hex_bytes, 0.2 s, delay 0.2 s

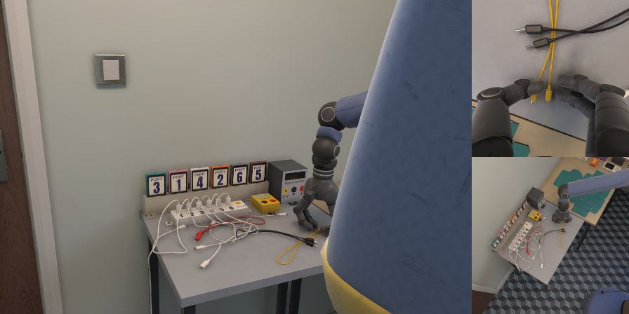R 275 595 1110, 1 100 -1, -74 1 67, 17, tips 0 -20 158, 15 20 160, -15 20 160. Base. Camera 602, 1 31 95, 100 -4 0

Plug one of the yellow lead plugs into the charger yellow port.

800800800800800800D65800800800800800800800800800800800800
